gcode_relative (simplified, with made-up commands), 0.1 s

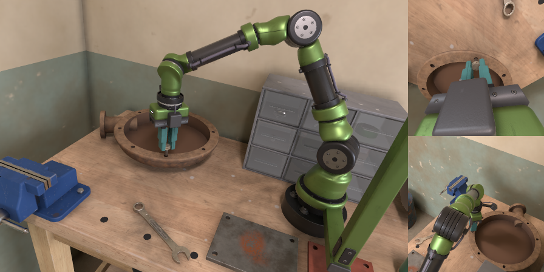R 439 59 128, 0 0 -100, 67 74 0, 18. Camera 176 658 542, 22 -84 -50, -94 -33 13

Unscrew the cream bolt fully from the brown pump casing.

G91 G1 X-0.1 Y-0.1 Z-1.9 A0.0 B0.0 C0.0 S0.0
